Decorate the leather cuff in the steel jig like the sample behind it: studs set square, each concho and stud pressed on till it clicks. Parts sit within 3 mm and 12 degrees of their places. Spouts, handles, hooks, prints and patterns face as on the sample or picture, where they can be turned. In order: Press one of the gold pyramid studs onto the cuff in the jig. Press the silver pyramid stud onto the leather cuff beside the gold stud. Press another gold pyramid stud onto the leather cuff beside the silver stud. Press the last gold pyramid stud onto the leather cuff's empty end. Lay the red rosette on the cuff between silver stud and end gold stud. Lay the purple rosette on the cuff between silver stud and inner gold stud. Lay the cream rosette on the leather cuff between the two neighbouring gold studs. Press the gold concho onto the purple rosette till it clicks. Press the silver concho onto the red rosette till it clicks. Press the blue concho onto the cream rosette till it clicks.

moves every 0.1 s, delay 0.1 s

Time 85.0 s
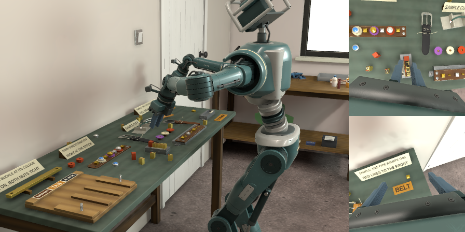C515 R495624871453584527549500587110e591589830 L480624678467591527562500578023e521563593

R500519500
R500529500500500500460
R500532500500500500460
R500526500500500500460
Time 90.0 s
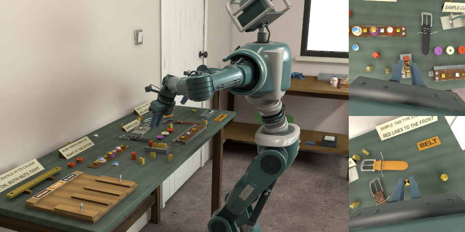C515 R513633817452584526547500589014e610597830 L480625678467591527562500578023e521563593

R516501448500499500500
R515501448500499500500
R515501448500498499500
R515501448
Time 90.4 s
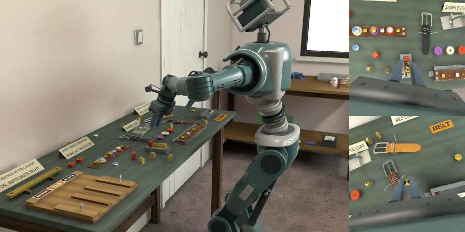C515 R521633792451584524545500589014e603606824 L480624678467591527562500578023e521563593

R516501448e472513484
R516501449500499500500e466502488
R515503450e461497488
R514512453500499499500e462498486
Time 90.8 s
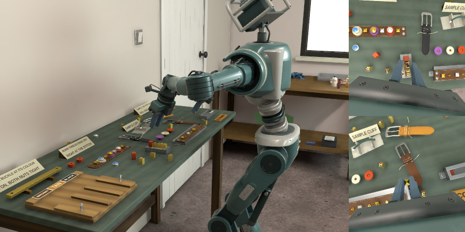C515 R527633770450583524543500590014e589609818 L480624678467591527562500578023e521563593

R512520459500498499500e467498486
R508523475e480496493
R504520490e491493501
R501514499e496492504
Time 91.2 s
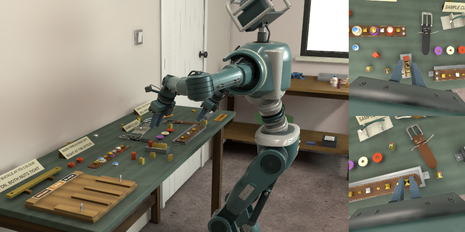C515 R531641756450583523542499591014e580607814 L480625678467591527562499578023e521563593

R500507501e497493504
R500503500e496494503
Re495493502
hold
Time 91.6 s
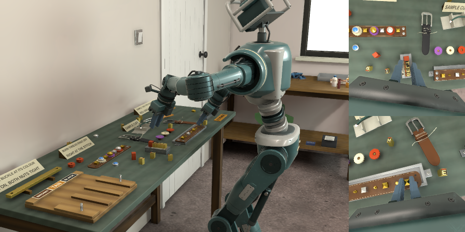C515 R531644756450584523541500591014e578605816 L480625678467591527562499578023e521563593

Re495493502
hold
hold
hold
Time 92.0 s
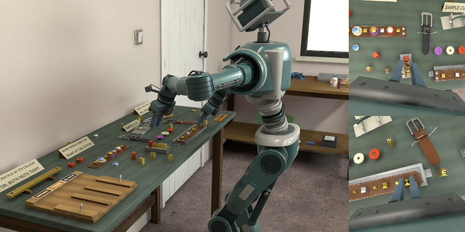C515 R531644756450584523541500591014e577603816 L480625678467591527562500578023e521563593

R498501502e499496502
R496502503e497492505
R497504503e497492504
R499505501e497494502
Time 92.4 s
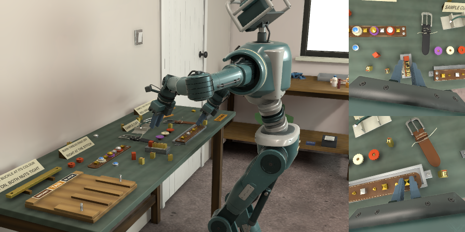C515 R530645757450584523541500591014e576600817 L480625678467591527562499578023e521563593

R500506500e497495501
R500506499e496496501
R500506499e495495501
R501507500e497496501
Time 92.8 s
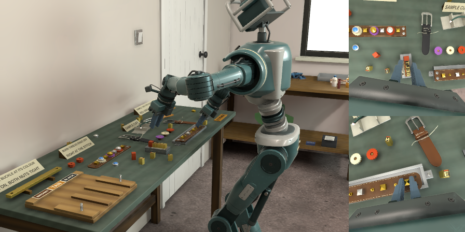C515 R530646757450583523541500591014e575599818 L480625678467591527562500578023e521563593

R501509500e499498501
R501511500
R501514500499500498500
R501516500
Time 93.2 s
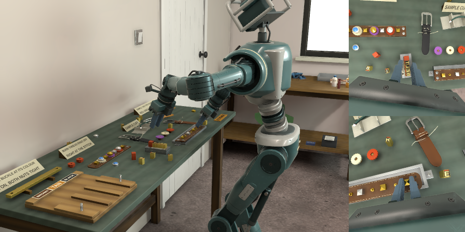C515 R530646757448582523541500591014e573597818 L480624678467590527562500578023e521563593

R501517500
hold
hold
hold
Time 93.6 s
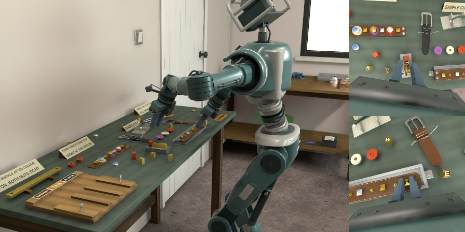C515 R530647757448582523541500591014e574597818 L480624678467590527562500578023e521563593

R501511499
R501507499
R501503499e498497500
R501500499499500498510e495493501
R501499499500500499508
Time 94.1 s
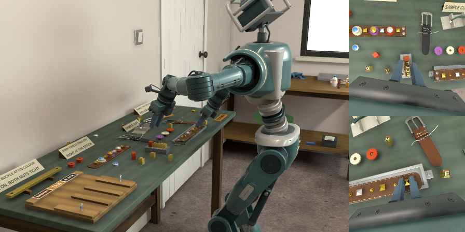C515 R530647757450583523541500591014e573597818 L480625678467591527562500578023e521563593

L500500500
hold
hold
hold
R500495500e498495502
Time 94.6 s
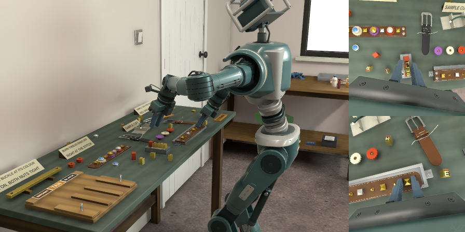C515 R530646756450584523541500591022e572596818 L480624678467591527562500578023e521563593

R499489500500499499500e494487503
R496486499500494499500e492479505
R493488497500489499526e495478507
R489492497500485499500
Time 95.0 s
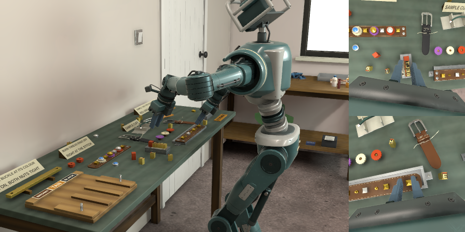C515 R529641756449584519534499594025e570589820 L480625678467591527562499578023e520563593

R486495496501482498500
R484497495501481498500
R484498495500480498500
R484499495500480498500
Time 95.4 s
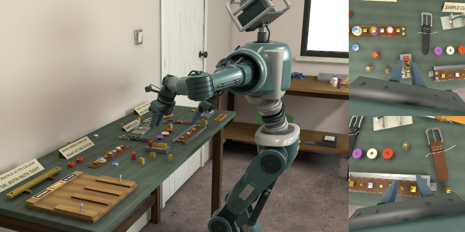C515 R523640754448585508511498599048e570584822 L480625678467591527562500578023e520563593

R484499495500481499500e501485505
R484500494500481499500
R485500495501481498500
R485499495501481498500
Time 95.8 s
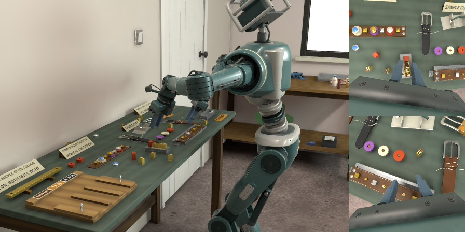C515 R516640752451587492479497598048e571576825 L480625678467591527562499578023e520563593

R484499495500481498500
R484500495500480499500
R485500495500480499500e494486498
R485500495501481498500
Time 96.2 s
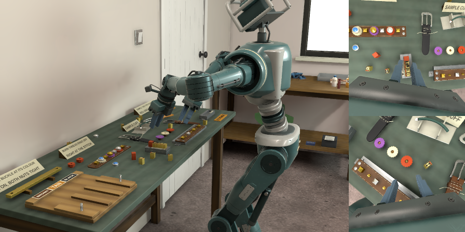C515 R509640750458588480452497588048e569572824 L480624678467591527562500578023e520563593

R484499495501481498500
R485500495500480499500
R485501495500480499500
R485501495501481499500
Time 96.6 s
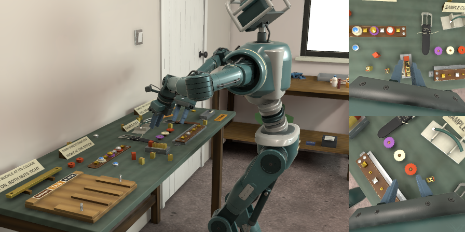C515 R503640748467590470429498571048e565568822 L480625678467591527562500578023e520563593

R485502495501481498500
R486503496501481498500
R488505497501482499500
R492509497500486499500
